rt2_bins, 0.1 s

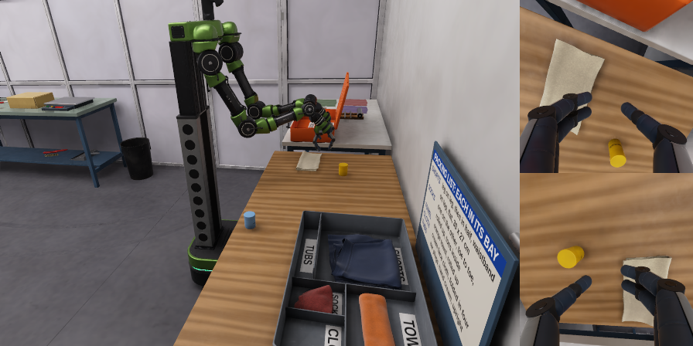R 644 -50 161, 11 1 -99, -99 5 -11, 40, tips 0 -29 145, 12 28 146, -12 28 146. L 648 152 161, 9 8 -99, 98 17 10, 40, tips 0 29 145, 12 -28 146, -12 -28 146. Base. Camera 597 -1852 849, -16 89 -42, 99 16 -5

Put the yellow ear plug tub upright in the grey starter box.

0 128 128 128 128 128 128 174 128 128 128 128 128 128 128 128 128 128 128 128 128 128 128 173 128 128 128 128 128 128 128 128 128 135 107 133
